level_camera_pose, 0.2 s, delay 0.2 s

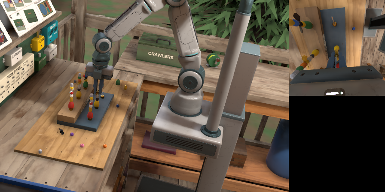R -104 744 1347, 0 100 0, 99 0 -16, 11. Base. Camera 865, 7 48 87, 99 -14 0
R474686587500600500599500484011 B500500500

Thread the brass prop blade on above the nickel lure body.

R474686587500600500599500484029
